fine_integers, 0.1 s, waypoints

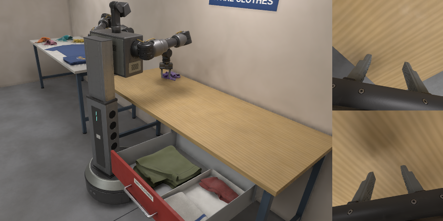R 513 -94 267, 0 0 -100, 70 -71 0, 55. L 425 263 317, 0 0 -100, -90 -43 0, 66. Base. Camera -1178 -1366 968, 72 53 -44, 61 -79 4
51326,-9443,26671,29048,11944,47,5478,42508,26324,31731,-26541,16781,36,6616,0,0,0

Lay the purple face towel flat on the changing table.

52826,-10069,28002,30589,7127,32,5478,46071,24731,31808,-26412,16955,-24,6616,84,0,-2
